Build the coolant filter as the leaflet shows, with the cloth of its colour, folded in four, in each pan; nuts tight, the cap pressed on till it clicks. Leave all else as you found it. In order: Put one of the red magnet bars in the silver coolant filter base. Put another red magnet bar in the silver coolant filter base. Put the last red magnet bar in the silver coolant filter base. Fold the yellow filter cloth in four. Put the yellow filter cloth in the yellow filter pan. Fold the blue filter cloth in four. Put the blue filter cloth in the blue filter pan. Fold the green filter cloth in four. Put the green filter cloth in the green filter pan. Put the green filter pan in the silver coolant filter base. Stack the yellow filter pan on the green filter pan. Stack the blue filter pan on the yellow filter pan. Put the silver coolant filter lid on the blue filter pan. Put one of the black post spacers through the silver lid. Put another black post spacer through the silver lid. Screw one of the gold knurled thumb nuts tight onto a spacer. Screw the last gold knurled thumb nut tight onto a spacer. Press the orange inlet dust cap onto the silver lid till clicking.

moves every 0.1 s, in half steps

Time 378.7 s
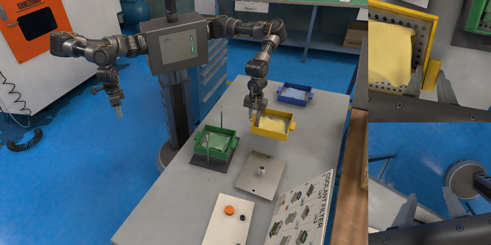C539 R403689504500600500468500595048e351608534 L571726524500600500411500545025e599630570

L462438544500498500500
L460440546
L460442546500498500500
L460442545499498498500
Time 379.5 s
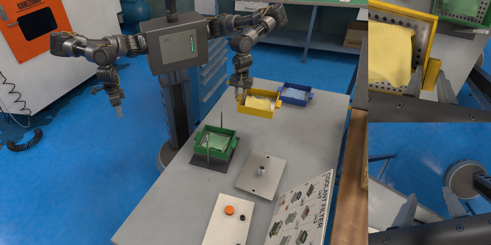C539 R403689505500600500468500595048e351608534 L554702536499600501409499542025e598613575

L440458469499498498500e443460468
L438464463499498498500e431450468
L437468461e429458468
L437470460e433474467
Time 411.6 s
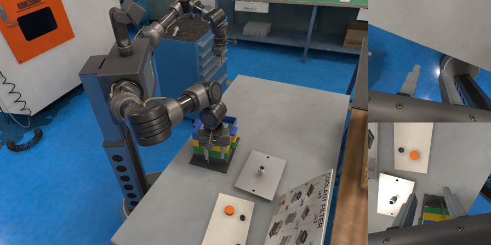C539 R512689423500600500400500501048e468608383 L536693615500600500464500407035e491607653

hold
hold
R507502502500504500500
R516504503500510500500
R525506507500518500500
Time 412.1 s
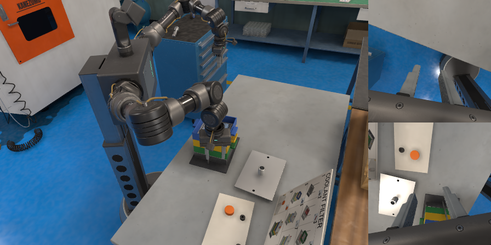C539 R514690424500600500400500504048e469608384 L536693615500600500464500407035e491607653

R532510509500522500500
R541512510500528500500
R546516512500532500500
R550518513500536500500
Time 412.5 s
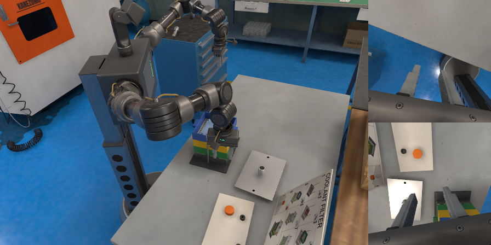C539 R522692426499600500403499523048e476608388 L536693615500600500464500407035e491607652

R550518513499536498500
R550520513499538498500
R549520514500538500500
R547522514500538500500
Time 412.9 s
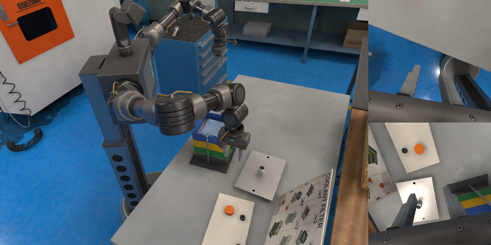C539 R532697429499600500413499549048e485610394 L536693615500600500464500407035e491607652

R547522514500538500500e537508530
R545524515499538498500e535510529
R543524516499538498500e535512529
R540524519499536498500
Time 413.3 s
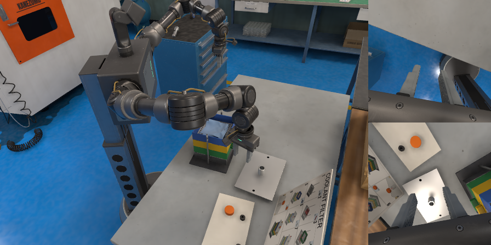C539 R542702432500600500429500571048e493612401 L536693615500600500464500407035e491607652

R538524519500536500500
R535526518502538499500
R534526521500538500500
R532526521499536498500
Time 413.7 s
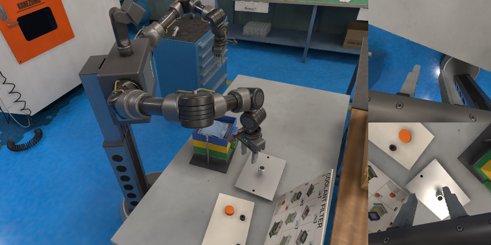C539 R549707436499600500451499587048e500617406 L536693615500600500464500407035e491607653

R530526522499536498500
R526524521500538500500
R523522520500538500500
R523520520500538500500
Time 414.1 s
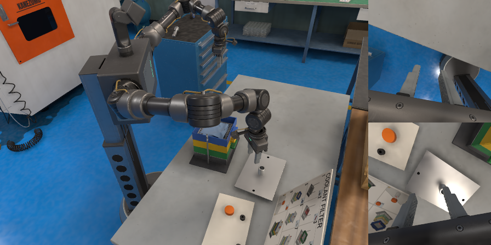C539 R555712441500600500476500597048e505621412 L536693615500600500464500407035e491607653

R523520518500538500500
R521520519500536500500
R520520517499536498500
R521522519499538498500
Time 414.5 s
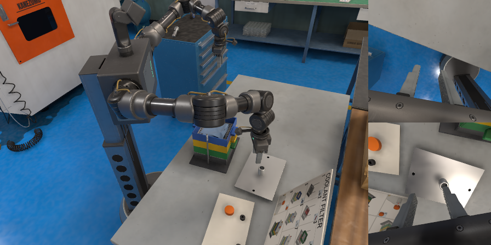C539 R559716444500600500503500600048e509626417 L536693615500600500464500407035e491607653

R521522519500538500500
R521526519500538500500
R521530519500536500500
R523536520500536500500
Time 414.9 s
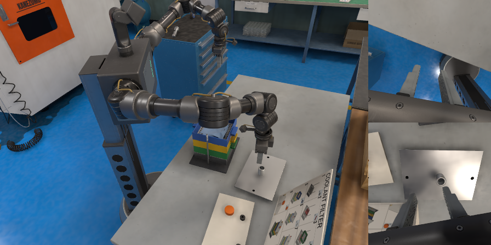C539 R564722448500600500530500595048e513632422 L536693615500600500464500407035e491607653

R523544520500534500500
R523554518499528498500
R520560517499518498500
R513558513
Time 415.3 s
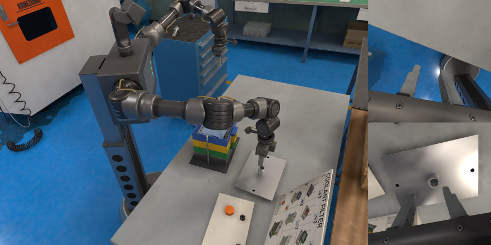C539 R569733452500600500549500587048e516640429 L536693615500600500464500407035e491607653

R507552508
R504542505
R501534504
R501520502
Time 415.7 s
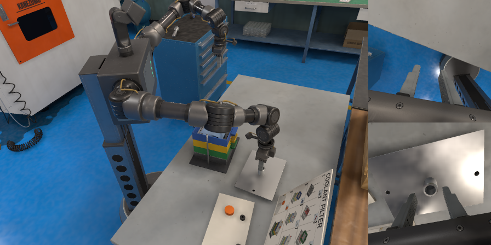C539 R570742454500600500549500587048e518647433 L536693615500600500464500407035e491607653

hold
R500500500
R500498500500502500500
hold
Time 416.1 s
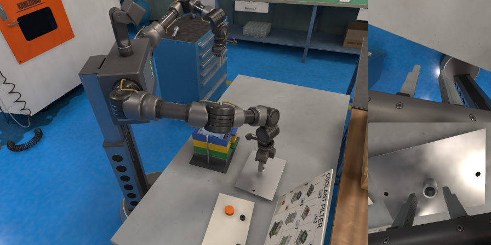C539 R570743454500600500550500587048e518648433 L536693615500600500464500407035e491607653

hold
R498514501
R498528501
R498536501
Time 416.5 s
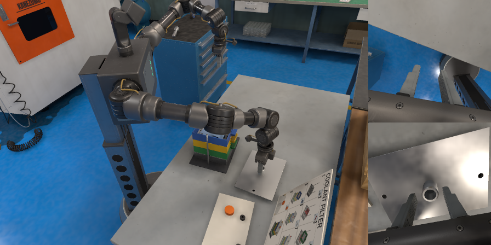C539 R569747454500600500550500587048e518650434 L536693615500600500464500407035e491607653

R500536500
R500534500
R500528500
R500516500
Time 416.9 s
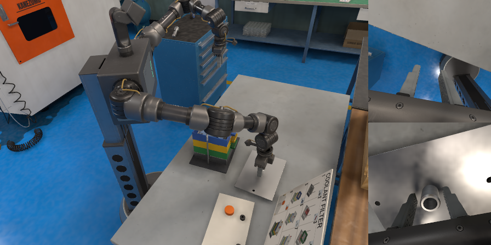C539 R569753454500600500550500587048e518655436 L536693615500600500464500407035e491607653

hold
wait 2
R500500500500500500460
R500500500500500500460
R498500501500500500460
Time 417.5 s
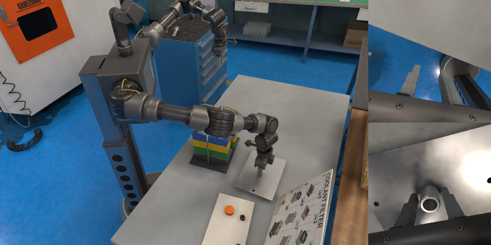C539 R570753454500600500550500587043e518655436 L536693615500600500464500407035e491607653

R498500501500500500464
hold
hold
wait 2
R498486501
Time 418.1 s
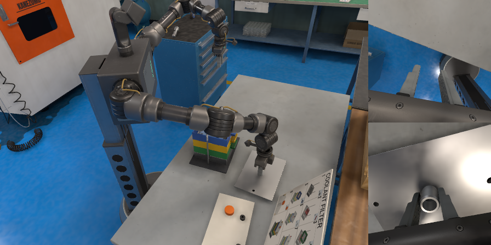C539 R569753454500600500550500587031e518655436 L536693615500600500464500407035e491607653

R498470501e499472492
R501452502
R497442505
R494434506
